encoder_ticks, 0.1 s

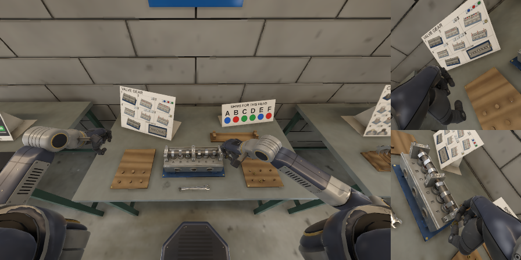R joints 70 59 -101 115 48 -59 16, 429 -155 178, 0 0 -100, 84 55 0, 3, tips 18 34 106, 19 58 108, 6 45 63, -10 42 56, -22 41 51. L joints 93 63 -82 106 60 -68 9, 447 402 243, 0 0 -100, -100 -1 0, 20, tips 17 -22 106, 17 -72 108, 6 -43 74, -10 -40 66, -22 -39 60. Torso joints 684. Base. Head 0 49. Camera 111 1 742, 66 0 -75, 0 -100 0
2844,2716,904,3361,2595,1378,2229,3,18,34,106,19,58,108,6,45,63,-10,42,56,-22,41,51,3101,2769,1121,3255,2731,1277,2155,20,17,-22,106,17,-72,108,6,-43,74,-10,-40,66,-22,-39,60,684,0,0,2048,2049,2603

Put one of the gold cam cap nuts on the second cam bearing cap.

2705,2694,949,3342,2532,1331,2319,0,18,39,103,20,52,105,6,44,62,-10,42,56,-21,41,52,3102,2769,1122,3255,2733,1277,2155,21,17,-22,106,17,-72,108,6,-43,74,-10,-40,66,-22,-39,60,683,0,0,2048,2048,2603
